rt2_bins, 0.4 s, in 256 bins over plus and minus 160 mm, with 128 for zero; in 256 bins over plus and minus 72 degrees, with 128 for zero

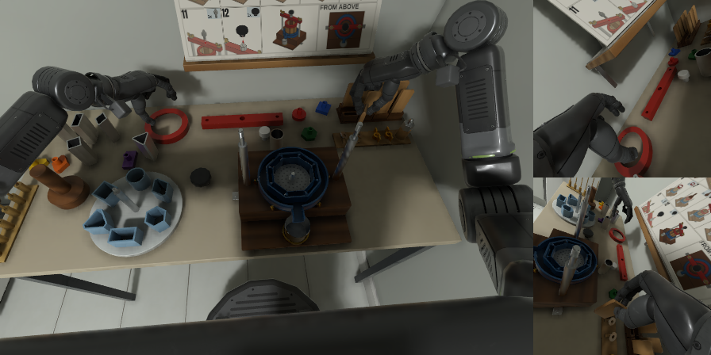R 492 -265 206, -1 1 -100, 48 88 0, 4, tips 15 37 124, 23 55 125, 6 56 125, -10 43 56, -22 42 51. L 589 229 150, 21 -15 -97, -79 56 -25, 70, tips 15 -4 124, 23 -89 125, 6 -89 125, -10 -41 65, -22 -39 59. Base. Head -4 57. Camera 76 -5 623, 51 -4 -86, -8 -100 0

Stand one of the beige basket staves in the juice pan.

0 103 174 142 126 129 156 255 128 128 128 128 128 128 128 128 128 128 128 128 128 128 128 128 128 128 128 128 128 70 128 128 128 128 128 128 128 128 128 128 128 128 128 128 128 128 128 128 128 128
